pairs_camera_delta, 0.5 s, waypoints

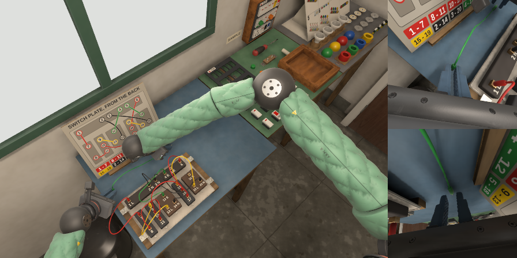R -113 70 1123, 45 3 89, -68 -63 37, 17. L -306 237 1002, 23 -20 95, 94 31 -16, 7. Base. Camera 1028, 2 -52 -86

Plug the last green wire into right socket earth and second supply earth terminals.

R: position x=+1 y=+7 z=+11 rotation rx=+3.8 ry=+3.5 rz=-1.1 | L: position x=+1 y=+0 z=-1 grip=-7 | base forward=+0 left=+0 turn_left=+0.0
